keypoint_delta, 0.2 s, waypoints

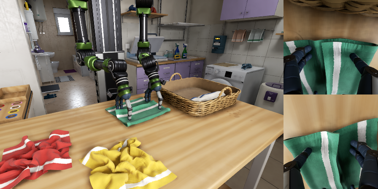R -90 360 675, -3 100 4, -53 -5 85, 100, tips 0 -59 145, 12 58 146, -12 58 147. L 70 361 792, -3 100 4, 53 5 -85, 99, tips 0 59 145, 12 -57 147, -12 -57 147. Base. Camera 1263, 0 36 93, 100 0 0

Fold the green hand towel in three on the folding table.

R500495499497500506502498499t500501500i500500500m500500500 L500495500496500506503499499t500498500i500500500m500500500 B500500500
